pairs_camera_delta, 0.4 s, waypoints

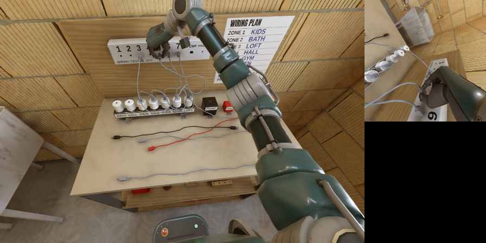R -98 -280 589, -7 18 98, -99 11 -9, 4, tips 15 33 124, 16 58 125, 6 45 65, -10 43 57, -22 42 52. Base. Head -9 52. Camera 584, 0 -61 -79

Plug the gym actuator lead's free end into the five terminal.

position x=+0 y=-9 z=+7 rotation rx=+0.1 ry=+0.0 rz=+0.0 grip=-4 thumb thumb_x=+1 thumb_y=+6 thumb_z=-1 index index_x=+1 index_y=-6 index_z=-2 middle middle_x=+0 middle_y=+0 middle_z=+0 ring ring_x=+0 ring_y=+0 ring_z=+0 little little_x=+0 little_y=+0 little_z=+0 | head pan=-0.1 tilt=+0.0
